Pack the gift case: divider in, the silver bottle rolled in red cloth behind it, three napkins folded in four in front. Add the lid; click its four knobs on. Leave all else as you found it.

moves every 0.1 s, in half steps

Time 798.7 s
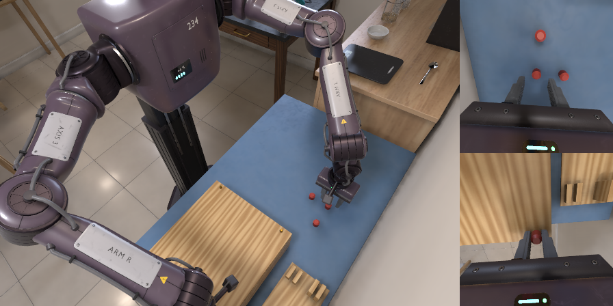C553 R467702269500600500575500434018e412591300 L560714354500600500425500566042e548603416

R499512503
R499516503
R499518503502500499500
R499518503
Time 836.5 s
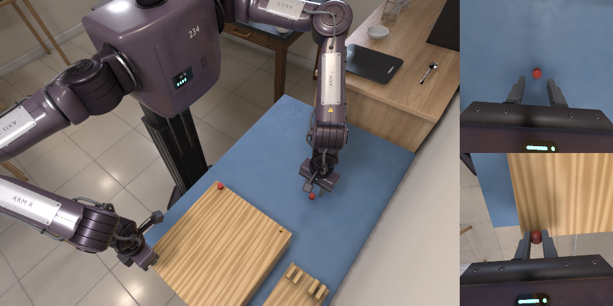C553 R422699308501600500575499434019e356599326 L549714363500600500425500566040e555603425

hold
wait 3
R501500502
hold
R500502504
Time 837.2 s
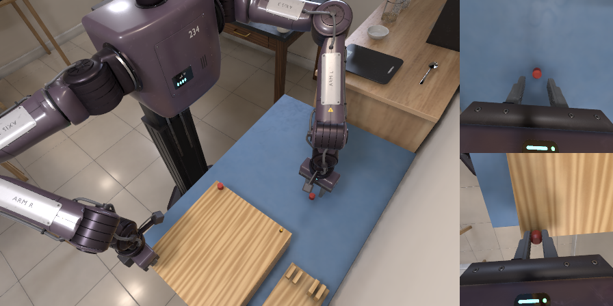C553 R422700308501600500575499434019e357599326 L549714363500600500425500566040e555603425

R500504504
R499504503
R501502502
R501502502
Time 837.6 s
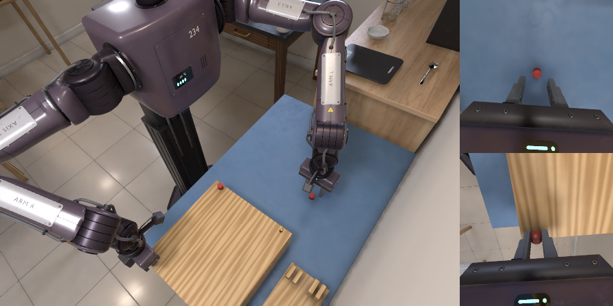C553 R422701308501600500575499434019e357599326 L549714363500600500425500566040e555603425

R499504503
R499504503
R499504503
R499504503
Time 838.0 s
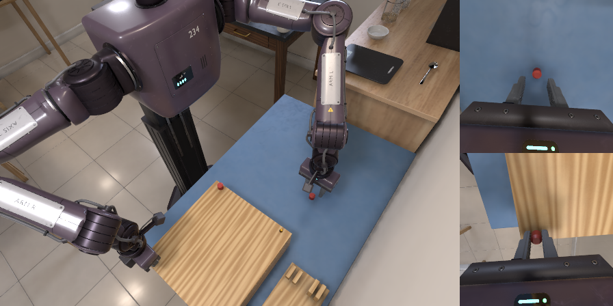C553 R422702308501600500575499434019e357599325 L549714363500600500425500566040e555603425

R499502503
R499498503
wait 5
R499502503
R499506503
